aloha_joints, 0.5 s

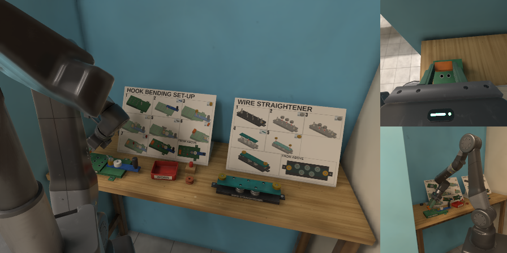R joints 19 20 100 50 57 -101, 479 -40 86, 41 54 -74, 80 -60 1, 43. Torso joints 377. Base. Camera -418 -97 659, 80 -35 -50, -39 -92 1
[0.338, 0.350, 1.746, 0.877, 0.988, -1.754, 0.39, 0.377, 0.000, 0.000, 0.000]

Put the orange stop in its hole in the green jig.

[0.327, 0.409, 1.753, 0.969, 0.954, -1.833, 0.30, 0.377, 0.000, 0.000, 0.000]
